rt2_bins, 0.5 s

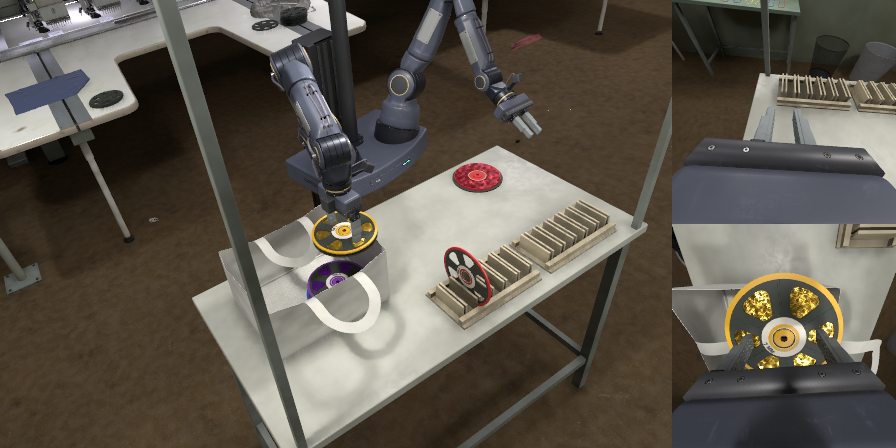R 440 -459 206, 0 0 -100, 100 -10 0, 91. L 527 250 175, 87 -16 -47, -18 -98 0, 26. Base. Camera 1232 -1085 1051, -62 47 -63, 67 73 -11

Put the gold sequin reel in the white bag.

0 123 104 128 129 128 132 56 128 128 128 128 128 128 196 128 128 128
